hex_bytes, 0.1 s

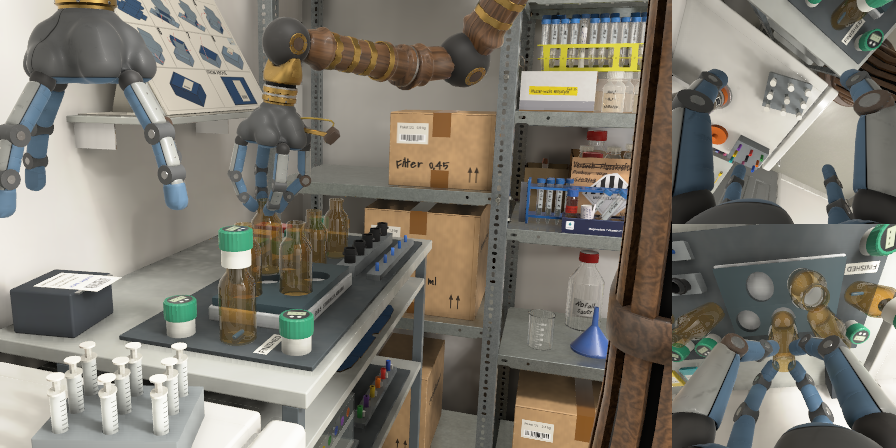R -124 209 1107, -14 99 4, -92 -11 -37, 26, tips 0 -23 177, 23 0 178, -1 23 178, -23 -1 178. L -254 107 668, 0 100 0, 50 0 87, 195, tips 0 110 179, 110 0 179, 0 -110 179, -110 0 179. Base. Camera 398, 0 22 98, 100 -1 0

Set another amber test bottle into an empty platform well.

8057F77FE7F581A7E8F0C800800800800800800800800800800800800800800800800800800000800800800800800800800800800800800800800800800
